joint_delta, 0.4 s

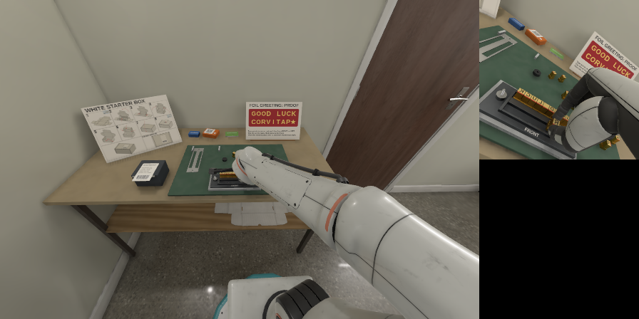R joints -20 -20 136 -50 29 51, 524 122 74, 19 1 -98, 98 -7 19, 0, tips 21 52 176, 23 81 177, 9 64 89, -15 61 80, -31 59 72. Torso joints 313. Base. Head -3 40. Camera 25 153 590, 77 -3 -64, -4 -100 0

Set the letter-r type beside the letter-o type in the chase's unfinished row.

R499498507490498513500t502514496i502488496m500500500r500500500l501500501 B500500500
